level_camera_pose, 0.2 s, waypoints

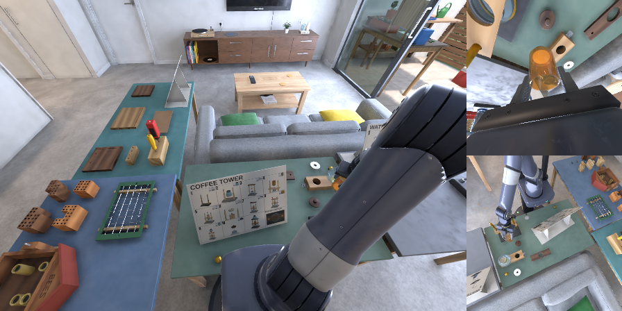R 465 608 406, 21 92 33, -84 0 55, 55. Base. Camera 845, 0 75 66, 100 0 0
R616652351521592533416500555055 B500500500

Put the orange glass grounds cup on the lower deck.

R618649339517592535410500544045
